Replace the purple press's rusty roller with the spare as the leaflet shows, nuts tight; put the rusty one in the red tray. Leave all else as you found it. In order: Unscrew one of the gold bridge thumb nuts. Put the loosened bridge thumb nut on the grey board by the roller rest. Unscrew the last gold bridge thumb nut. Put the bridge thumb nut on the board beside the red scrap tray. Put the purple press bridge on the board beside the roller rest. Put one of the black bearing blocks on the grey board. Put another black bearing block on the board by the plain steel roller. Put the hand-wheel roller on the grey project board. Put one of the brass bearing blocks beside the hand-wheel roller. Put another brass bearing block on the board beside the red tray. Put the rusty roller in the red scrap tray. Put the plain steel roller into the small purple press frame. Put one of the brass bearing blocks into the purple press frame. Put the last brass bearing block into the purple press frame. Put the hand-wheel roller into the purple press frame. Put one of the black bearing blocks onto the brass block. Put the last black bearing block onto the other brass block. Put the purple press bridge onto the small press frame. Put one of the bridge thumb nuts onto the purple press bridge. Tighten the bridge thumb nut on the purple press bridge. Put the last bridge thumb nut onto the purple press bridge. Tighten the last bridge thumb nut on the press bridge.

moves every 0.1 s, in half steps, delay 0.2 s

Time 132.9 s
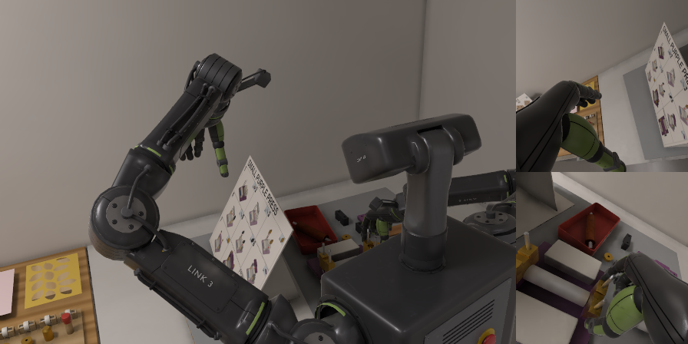C526 R563704544480598493465500594041t514508624i515584626m506545563r490543556l478542551e653642503 L467608487500600499557499418096t515512623i521394624m504394625r487393622l472396602e446591406

R501428497m500500505r500499503
R503422496t500506500i500495500m500501504r500500505l500500504
R514438502502500495500t500512500i500489500
R527464510504500489500i500489500
R533484513504500489500t500501500i500497500
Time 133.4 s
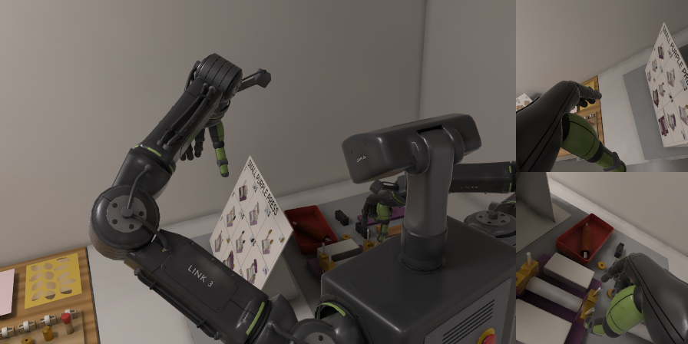C526 R563690544480598493465500594039t515510624i515584626m506543573r490540563l479539557e655641502 L467608487500600499557499418096t515512623i521394624m504394625r487393622l472396602e446591407

R537500514505500491500t501504499i501495499m500500499
R551514520508500485500t500502500i500496500m499500500
R566526529511500477500
R577532532513500472500t500503500m500500501
R584534534513500472500t500505500i500494499m501500500
